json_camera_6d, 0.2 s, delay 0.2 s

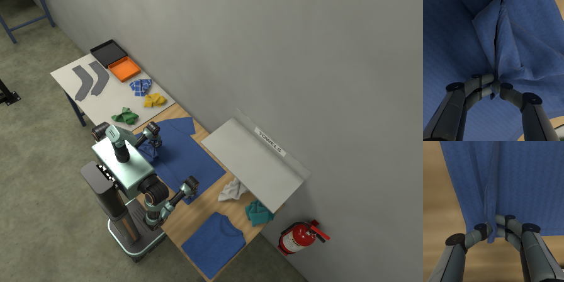R -146 377 1997, -11 50 86, 71 -56 41, 0, tips 0 -6 142, 12 7 144, -12 8 144. L -418 30 2165, -10 50 86, -99 -7 -8, 0, tips 0 6 142, 12 -8 144, -12 -8 144. Base. Camera 1944, 10 -50 -86
{"right": {"position": [-0.146, 0.377, 1.997], "rotation": [-0.692, -0.658, 0.297, 0.714, -0.564, 0.415], "gripper": 0.000, "thumb": [0.000, -0.006, 0.142], "index": [0.012, 0.007, 0.144], "middle": [-0.012, 0.008, 0.144]}, "left": {"position": [-0.418, 0.030, 2.165], "rotation": [-0.017, 0.863, -0.504, -0.995, -0.065, -0.078], "gripper": 0.000, "thumb": [0.000, 0.006, 0.142], "index": [0.012, -0.008, 0.144], "middle": [-0.012, -0.008, 0.144]}, "base": [0.000, 0.000, 0.000]}

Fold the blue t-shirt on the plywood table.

{"right": {"position": [-0.146, 0.378, 1.999], "rotation": [-0.692, -0.658, 0.297, 0.714, -0.564, 0.414], "gripper": 0.000, "thumb": [0.000, 0.019, 0.126], "index": [0.012, -0.014, 0.133], "middle": [-0.012, -0.014, 0.133]}, "left": {"position": [-0.418, 0.031, 2.166], "rotation": [-0.017, 0.863, -0.504, -0.995, -0.065, -0.078], "gripper": 0.000, "thumb": [0.000, -0.018, 0.126], "index": [0.012, 0.014, 0.133], "middle": [-0.012, 0.013, 0.133]}, "base": [0.000, 0.000, 0.000]}
